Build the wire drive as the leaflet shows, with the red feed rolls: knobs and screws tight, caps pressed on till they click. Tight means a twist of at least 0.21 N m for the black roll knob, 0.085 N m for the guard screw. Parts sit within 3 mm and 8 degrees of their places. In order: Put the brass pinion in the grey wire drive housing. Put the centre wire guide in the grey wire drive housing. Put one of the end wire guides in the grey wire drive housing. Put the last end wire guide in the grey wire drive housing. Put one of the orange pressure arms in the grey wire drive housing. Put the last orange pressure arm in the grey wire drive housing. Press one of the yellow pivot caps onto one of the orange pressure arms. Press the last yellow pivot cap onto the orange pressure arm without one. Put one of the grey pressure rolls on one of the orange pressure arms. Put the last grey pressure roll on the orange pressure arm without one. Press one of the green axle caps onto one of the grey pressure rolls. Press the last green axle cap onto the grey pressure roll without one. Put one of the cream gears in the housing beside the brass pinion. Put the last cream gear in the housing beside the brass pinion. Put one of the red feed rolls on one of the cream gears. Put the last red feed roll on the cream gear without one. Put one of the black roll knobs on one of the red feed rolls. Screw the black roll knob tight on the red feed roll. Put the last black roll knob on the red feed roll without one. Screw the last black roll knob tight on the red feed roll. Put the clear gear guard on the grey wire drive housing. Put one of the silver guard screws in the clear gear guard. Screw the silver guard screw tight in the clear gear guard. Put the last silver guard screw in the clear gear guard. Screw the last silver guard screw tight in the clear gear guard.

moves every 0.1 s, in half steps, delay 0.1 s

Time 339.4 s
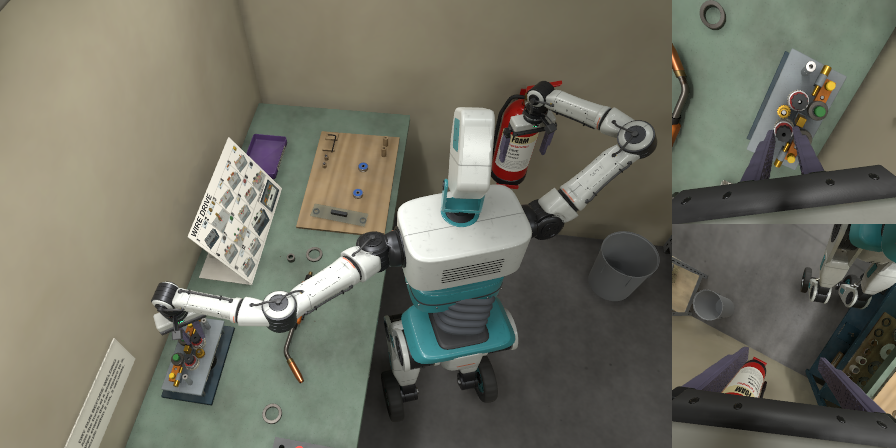C555 R627850556500600500402500481128e675774499 L367875408500600500420500440033e441811398

L500500500500392500500
L500500500500392500500
L500500500500392500500
L500500500500392500500
L500500500500392500500
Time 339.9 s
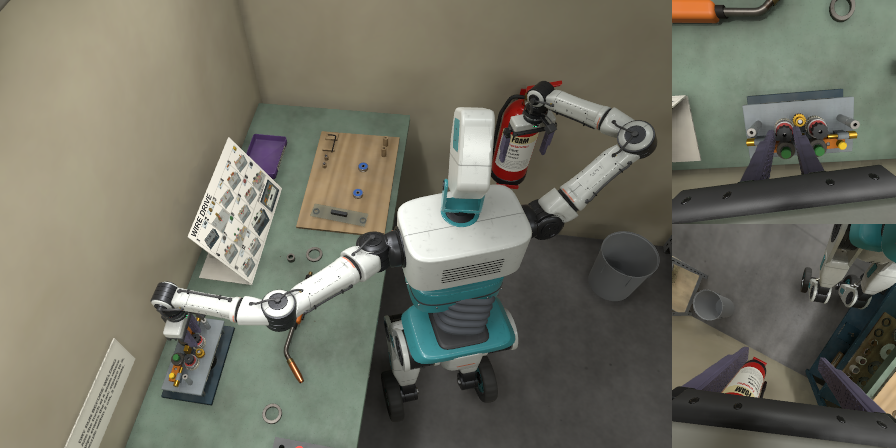C555 R627850556500600500402500481128e675774499 L366875408500600500512500401033e441810398

L500500500500392500500
L500500500500392500500
L500500500500392500500
L500500500500392500500
L500500500500392500500
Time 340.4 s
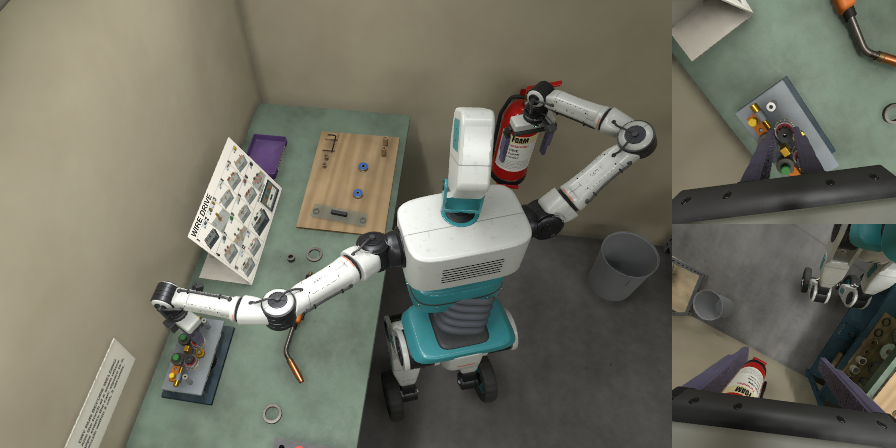C555 R627850556500600500402500481128e675774499 L367874408500600500596500471033e441810399

L500500500500392500500
L500500500500392500500
L500500500500392500500
L500500500500392500500e506490499
L500500500500398500500
